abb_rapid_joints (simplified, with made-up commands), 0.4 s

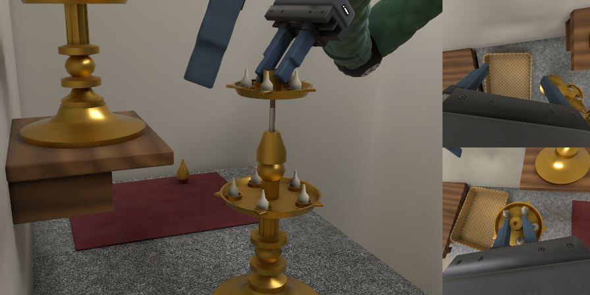R joints 28 40 -44 131 29 -79 34, 665 -103 1118, 59 30 -75, 46 -89 0, 25. L joints 51 33 -51 109 42 -102 40, 803 141 1155, 35 5 -93, -19 -97 -13, 110. Torso joints 916. Base. Camera 876 545 1205, -20 -94 -27, -98 21 0
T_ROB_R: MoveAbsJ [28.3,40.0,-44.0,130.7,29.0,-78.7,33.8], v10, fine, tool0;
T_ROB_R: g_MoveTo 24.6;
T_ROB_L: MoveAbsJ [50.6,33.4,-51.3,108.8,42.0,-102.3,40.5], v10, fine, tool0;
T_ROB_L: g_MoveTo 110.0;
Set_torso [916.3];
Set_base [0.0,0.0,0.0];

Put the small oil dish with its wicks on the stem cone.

T_ROB_R: MoveAbsJ [27.4,40.1,-44.3,130.5,27.9,-77.6,33.8], v30, fine, tool0;
T_ROB_R: g_MoveTo 0.3;
